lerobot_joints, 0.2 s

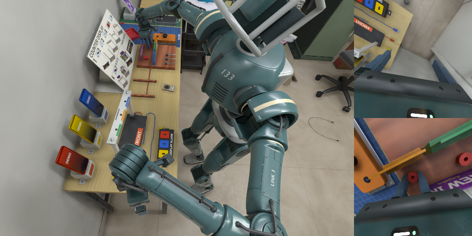R joints 58 75 -101 37 -61 70 -17, 266 -707 16, -16 10 -98, 47 88 1, 27. L joints 100 60 -85 102 98 -104 43, 445 307 313, -1 1 -100, 0 100 1, 110. Torso joints 466. Base. Camera 409 456 906, -18 -51 -84, -97 24 6
{"right_j1.pos": 57.8, "right_j2.pos": 75.4, "right_j3.pos": -101.1, "right_j4.pos": 36.8, "right_j5.pos": -61.3, "right_j6.pos": 70.0, "right_j7.pos": -17.3, "right_grip.pos": 24, "left_j1.pos": 100.2, "left_j2.pos": 60.2, "left_j3.pos": -84.5, "left_j4.pos": 101.8, "left_j5.pos": 97.9, "left_j6.pos": -103.6, "left_j7.pos": 42.6, "left_grip.pos": 100, "t1.pos": 465.6, "forward.pos": 0.0, "left.pos": 0.0, "turn_left.pos": 0.0}

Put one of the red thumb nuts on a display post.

{"right_j1.pos": 57.8, "right_j2.pos": 75.4, "right_j3.pos": -101.1, "right_j4.pos": 36.9, "right_j5.pos": -61.3, "right_j6.pos": 70.0, "right_j7.pos": -17.3, "right_grip.pos": 0, "left_j1.pos": 100.2, "left_j2.pos": 60.2, "left_j3.pos": -84.5, "left_j4.pos": 101.8, "left_j5.pos": 97.9, "left_j6.pos": -103.6, "left_j7.pos": 42.6, "left_grip.pos": 100, "t1.pos": 465.6, "forward.pos": -0.1, "left.pos": -0.1, "turn_left.pos": 0.0}
